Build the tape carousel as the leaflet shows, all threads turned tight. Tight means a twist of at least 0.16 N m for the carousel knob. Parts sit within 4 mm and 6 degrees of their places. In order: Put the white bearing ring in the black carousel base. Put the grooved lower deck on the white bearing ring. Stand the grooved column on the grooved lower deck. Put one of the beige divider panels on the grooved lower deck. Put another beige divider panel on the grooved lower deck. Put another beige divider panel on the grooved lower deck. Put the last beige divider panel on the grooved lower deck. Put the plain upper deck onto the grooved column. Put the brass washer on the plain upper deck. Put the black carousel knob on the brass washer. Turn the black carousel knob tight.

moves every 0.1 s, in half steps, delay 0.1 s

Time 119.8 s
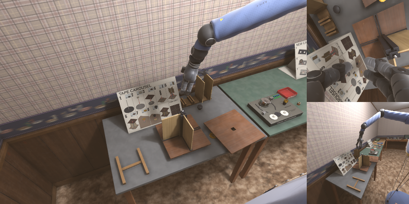C543 R529670457477596516486513402026t500475677i515523679m485524679e641534416

R536500558510536503500
R537500560509536506500
R536502558509536506500
R536506558509538506500
R533504558508536507500m500501499e509524508
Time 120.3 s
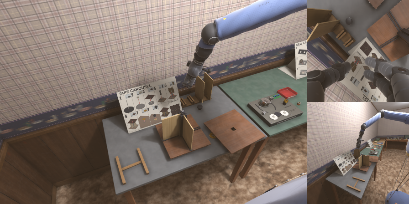C543 R539671474482593531454520413028t500474677i515524679m485524679e645537417

R534506557503534510500e522528509
R536508555496534515500m500501500e531538512
R537512557492534516500
R536512558492532516500
R536516558493532515500
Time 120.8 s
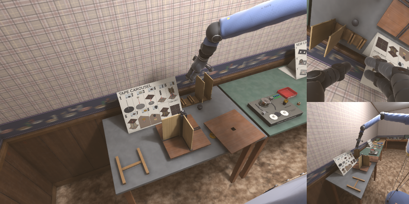C543 R549673490483592535427513433028t500474677i515524679m485525678e652544420

R536518563494534512500t500499500i500501500
R540526567494536509500e503548510
R541532572496534508500e494550512
R542540571498526504500e491554512
R541544569501518502500e484554512
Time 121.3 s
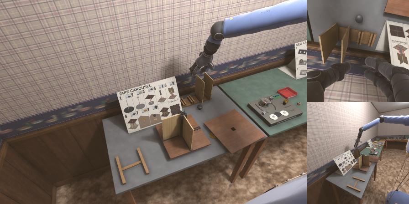C543 R559680508484593534409500458029t500473677i515525679m485525678e656556422

R535546554e483548510
R521534535
R509516516
hold
hold
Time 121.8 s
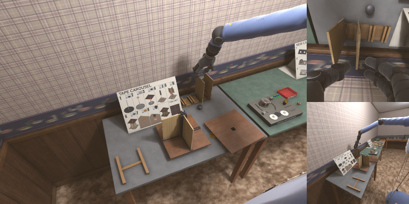C543 R567691521486593535406499465030t500473677i515525679m485525678e653565424

R499498496
R499502498
R499518496500502500500
R500536493t500501500i500499500m500499500
R501546494
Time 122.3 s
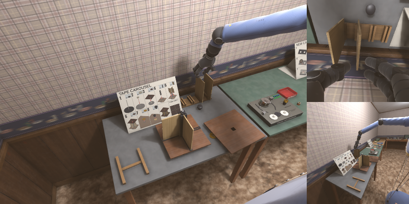C543 R567692521487593536406499466030t500473677i515525679m485525678e653566424

R500544497t500502499i500498499
R499540496t500505499i500496499m500497499
R499534496t500501500i500499500m500499500
R499520496t500503499i500497499m500497499
Rt500499500i500501500m500499500
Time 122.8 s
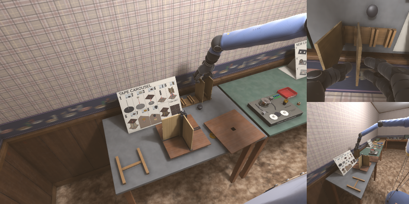C543 R567704520487593535406499466024t500477676i515522678m485523678e653574425

hold
R499496498t500503500i500497500m500497500
Rm500496500
Rt500504500i500496500m500496500
Rt500504500i500496500m500496500
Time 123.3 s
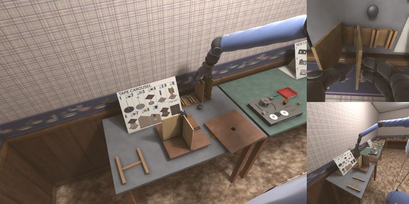C543 R567706520487592536406499466019t500479676i515520678m485520678e653575425

Rt500504500i500496500m500496500
Rt500504500i500496500m500496500
Rt500504500i500496500m500496500
Rt500504500i500496500m500496500
Rt500504500i500496500m500496500
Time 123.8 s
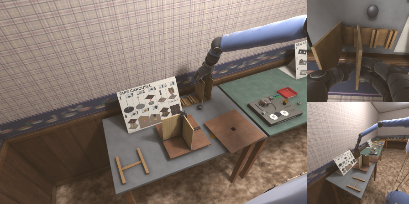C543 R567706520487592536406499466008t500484676i515515678m485514678e653575425

Rt500504500i500496500m500496500
Rt500499500i500496500m500501500
Rt500510496i500493497m500492497
Rt500521490i500485493m500484493
Rt500529483i500479489m500477489
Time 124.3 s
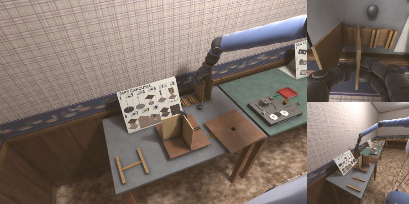C543 R567705520487592536406499466002t500487676i515511678m485512678e653575425

R498494497
R498484497t500528484i500478489m500477489e488494501
R499470498t500527485
R499460498
R499458496
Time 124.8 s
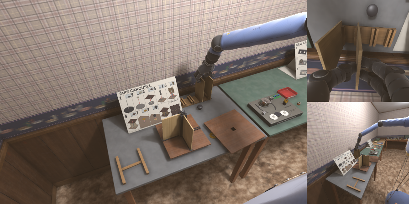C543 R567702521487592536406499466000t500489676i515511677m485511678e652572425

R498454497
R498452497
R498470497499500498500
R498486497
hold
